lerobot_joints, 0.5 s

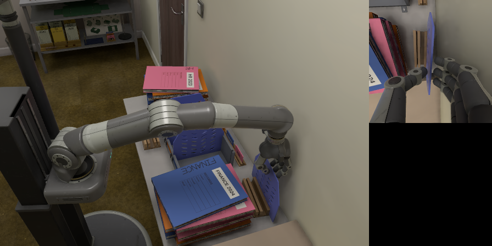R joints 14 58 32 55 -51 79 -17, 815 14 220, 12 2 -99, 98 13 12, 13, tips 0 -20 175, 30 17 178, 0 17 178, -30 18 179. Torso joints 732. Base. Camera 413 -758 1181, 5 74 -67, 100 -5 1
{"j1.pos": 13.6, "j2.pos": 57.5, "j3.pos": 31.8, "j4.pos": 54.7, "j5.pos": -50.7, "j6.pos": 79.3, "j7.pos": -16.8, "grip.pos": 9, "thumb_x.pos": 0.0, "thumb_y.pos": -19.5, "thumb_z.pos": 175.4, "index_x.pos": 30.3, "index_y.pos": 17.2, "index_z.pos": 177.9, "middle_x.pos": 0.0, "middle_y.pos": 17.1, "middle_z.pos": 178.0, "ring_x.pos": -30.3, "ring_y.pos": 18.1, "ring_z.pos": 178.5, "t1.pos": 732.0, "forward.pos": 0.0, "left.pos": 0.0, "turn_left.pos": 0.0}

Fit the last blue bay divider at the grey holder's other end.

{"j1.pos": 13.6, "j2.pos": 57.5, "j3.pos": 31.8, "j4.pos": 54.9, "j5.pos": -50.6, "j6.pos": 79.0, "j7.pos": -16.6, "grip.pos": 3, "thumb_x.pos": 0.0, "thumb_y.pos": -15.5, "thumb_z.pos": 175.4, "index_x.pos": 30.3, "index_y.pos": 12.2, "index_z.pos": 177.9, "middle_x.pos": 0.0, "middle_y.pos": 12.1, "middle_z.pos": 178.0, "ring_x.pos": -30.3, "ring_y.pos": 12.1, "ring_z.pos": 177.5, "t1.pos": 732.0, "forward.pos": 0.0, "left.pos": 0.0, "turn_left.pos": 0.0}
